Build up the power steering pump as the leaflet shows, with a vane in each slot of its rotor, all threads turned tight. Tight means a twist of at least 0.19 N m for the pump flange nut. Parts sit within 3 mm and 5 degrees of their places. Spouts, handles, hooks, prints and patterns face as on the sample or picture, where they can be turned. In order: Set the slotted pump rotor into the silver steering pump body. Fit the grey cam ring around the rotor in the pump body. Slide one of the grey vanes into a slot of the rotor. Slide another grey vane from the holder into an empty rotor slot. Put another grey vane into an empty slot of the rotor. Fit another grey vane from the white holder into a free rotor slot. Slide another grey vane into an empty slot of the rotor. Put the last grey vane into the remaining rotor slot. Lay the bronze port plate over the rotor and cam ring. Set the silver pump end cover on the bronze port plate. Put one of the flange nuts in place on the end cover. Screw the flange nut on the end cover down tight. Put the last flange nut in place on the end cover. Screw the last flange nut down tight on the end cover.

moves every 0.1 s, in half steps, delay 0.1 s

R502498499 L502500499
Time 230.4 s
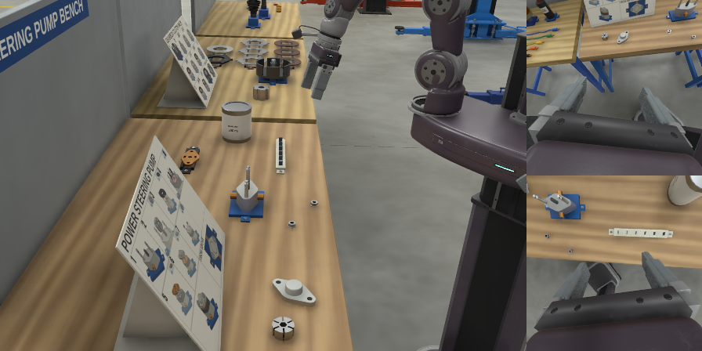C528 R538624610474596490481504598094e592518588 L622616458425566493517528594094e669517495

B502500497
B506501488
B513502475
B519503463
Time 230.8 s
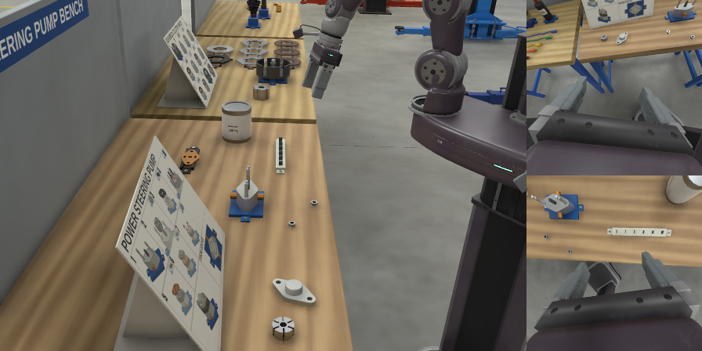C528 R539624613473596491483505598094e592518589 L619615458425566495519529594094e668517494

B525504452
B530504443
B534504436
B537504430
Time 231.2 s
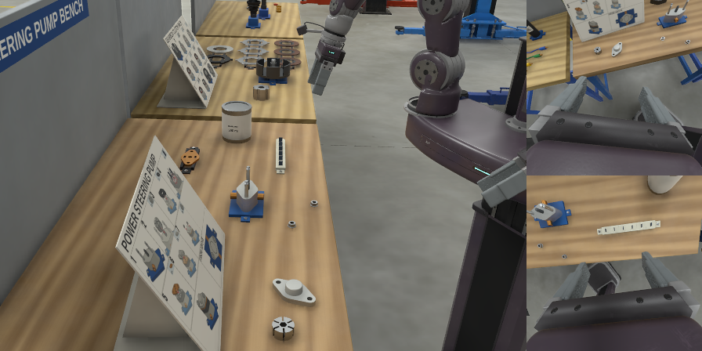C528 R542624622472596496501504600094e591518590 L593616455426566509536528589094e647517482

B539504426
B539504424
B539505426
B538505428
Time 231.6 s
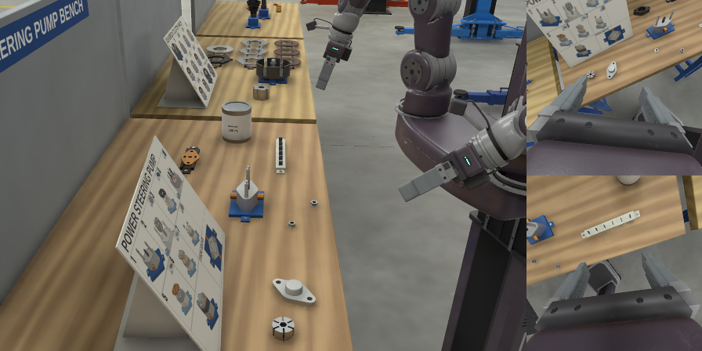C528 R548624633472596502521504598094e590518591 L565616459429566524553528580094e627517475

R500500500 B535504433
B531503440
B527503448
B522503458
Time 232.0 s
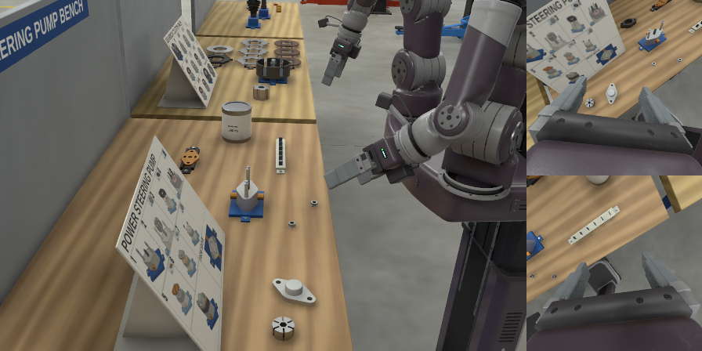C528 R556624642473596507540504591094e589518593 L537616468435566537568528568094e601517472

B516503469
B510502481
hold
hold
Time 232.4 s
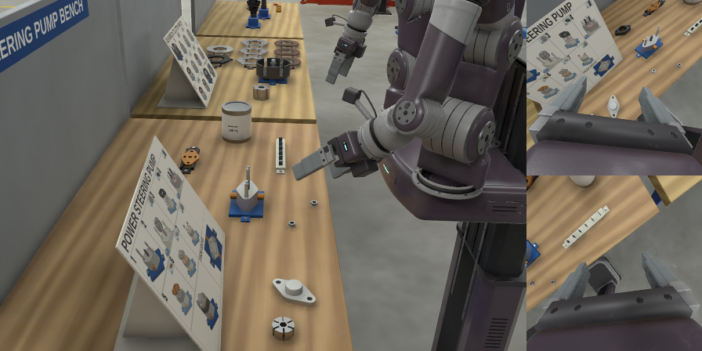C528 R560624645474596509548504588094e588518594 L527616474438566542573528562094e588517472

hold
hold
hold
hold
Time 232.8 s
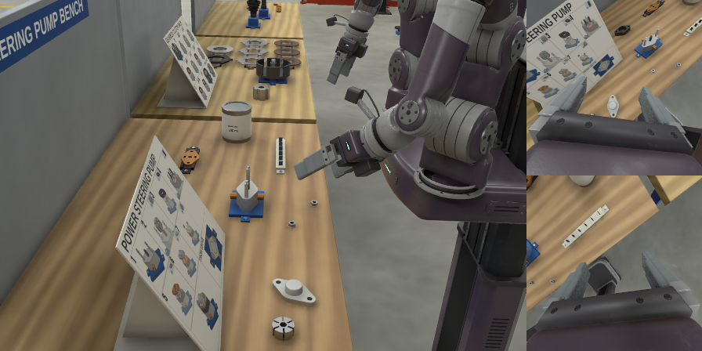C528 R560624645474596509547505588094e588518594 L528616474438566542573529562094e588517472

hold
hold
hold
R491502492500494500500 L493498488496502501500
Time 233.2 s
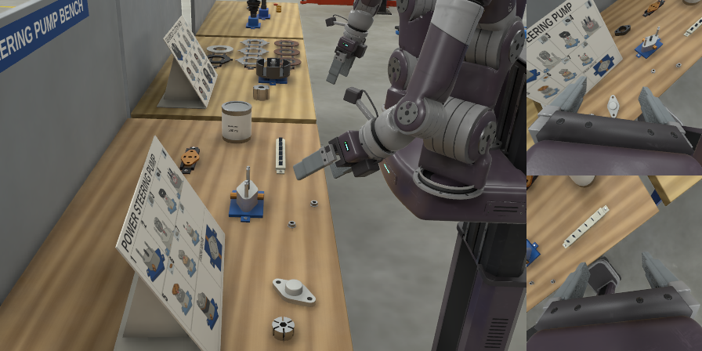C528 R560624645474596509547504588094e588518594 L528616474438566542573529562094e588517472

R479506481500488497500 L484498480491508502500
R465512469501472494500 L480500475483524498500
R457516463502458490500 L483500473475538495500
R459516466504448486500 L488502476471546493500
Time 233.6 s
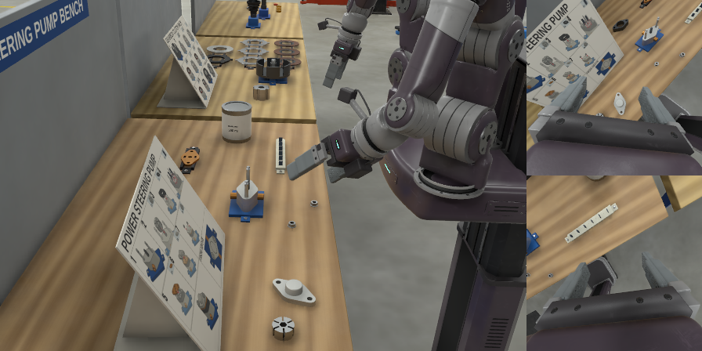C528 R555626641476597506533503594094e586519594 L525615470444571543580534549094e586517470

R466514471507444484483 L493504482472552491500
R474512475507442484500 L496502483471554490500
R477508478509442485500 L498502481471554490500
R474510477513442487500 L498504481472554491500
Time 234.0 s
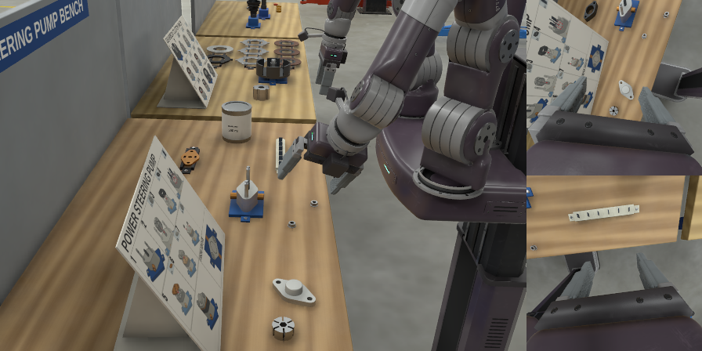C528 R548629635486599503490496599077e580520594 L523616465467584544594534506094e580517467

R470512476515442490500 L496506480471554493500
R458514470520446499500 L497506477472554494500
R445516465525448508500 L495504475472554494500
R439518460527448514500 L497506474472554497500
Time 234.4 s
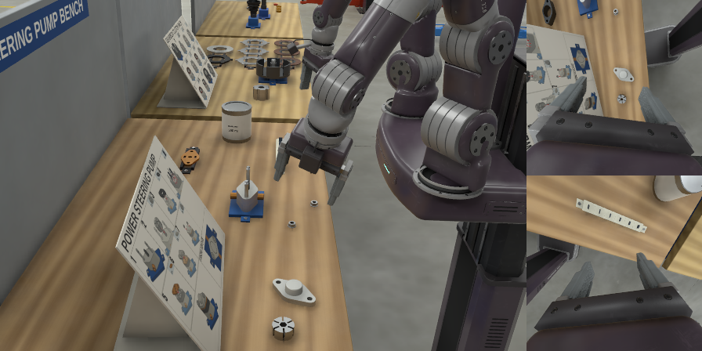C528 R539633629488599512449484585077e575521592 L521617461488593534588525460094e574517466

R433518456526450520500 L497508474472556497500
R431518453526450523500 L497508474473556499500
R426518450529450523500 L496510473471554503500
R422520445530452524500 L492516468469548510500
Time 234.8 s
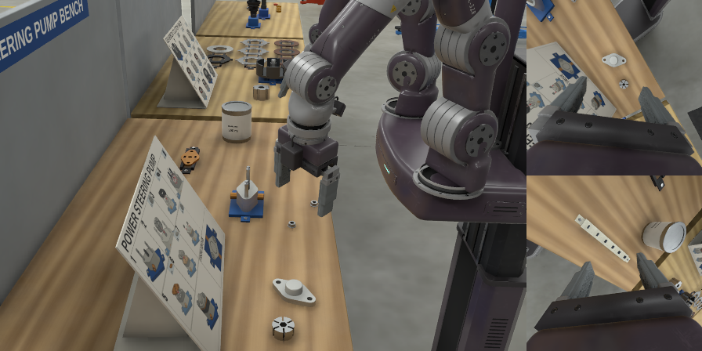C528 R522638619465591524423458548077e568524587 L520619454501599512559509420094e569518467

R421520443530454527500 L490524462468538521500
R419518442531456529500 L490536459471520537500e518496506
R422516445532458530500 L491542461474502550469e518496500
R442514457526464523500 L498536466478492546500e513502497
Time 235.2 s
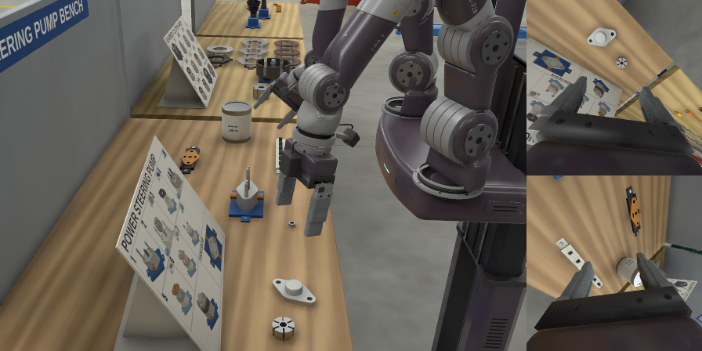C528 R506642608443577528423438514077e559530585 L517626447481598493542502409094e571518467

R459510469519470513500 L502530477483492537500
R468506477516474510500 L505528483485492533500
R470508476516470507500 L510532474483494530500
R465510469521458504500 L515546467480502529500
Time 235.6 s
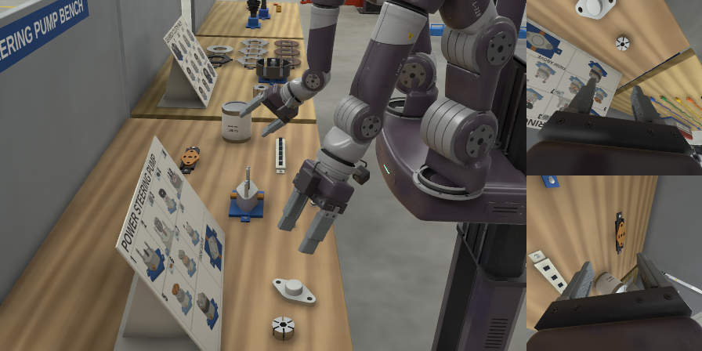C528 R497645601430567524429431485077e550538583 L516633442456587480546503411063e571520466

R462512466524448501500 L514552470480516526500
R461512465524444501500 L512546480489538514500
R464512465524444501500 L511540488495554507500
R465512467525444503500 L512538493499560508500
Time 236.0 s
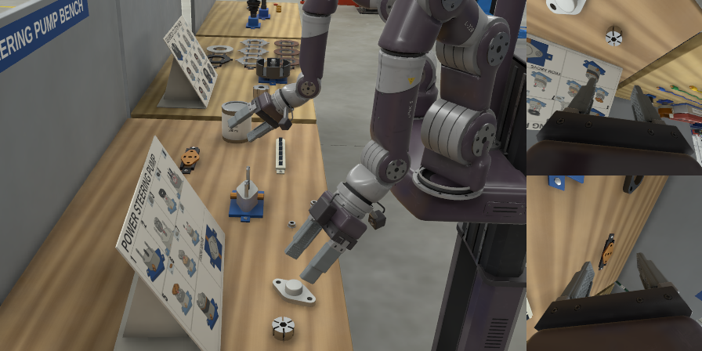C528 R488648593423563506443436448077e545543585 L518643437439578482526498403063e562529455

R464510465525444505500 L512536496502562512500
R465510464526444507500 L512534496504562515500
R467512465526444507500 L512536496505560516500
R465512467526444510500 L515540493507558518500
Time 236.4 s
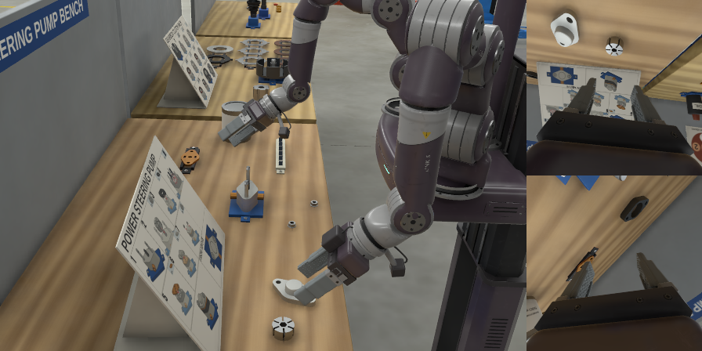C528 R479651585422561485475448418077e541548588 L520652435431571514480500402063e563540434

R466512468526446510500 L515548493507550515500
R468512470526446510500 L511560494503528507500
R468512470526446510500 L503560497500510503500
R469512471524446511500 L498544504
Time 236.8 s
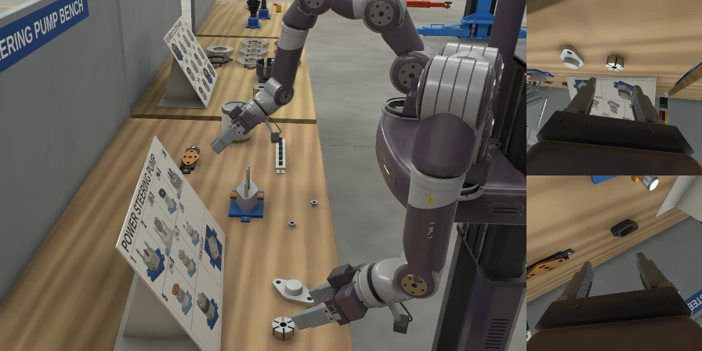C528 R471654577429561465516466407077e536553590 L522664433433564537452501412063e564556417

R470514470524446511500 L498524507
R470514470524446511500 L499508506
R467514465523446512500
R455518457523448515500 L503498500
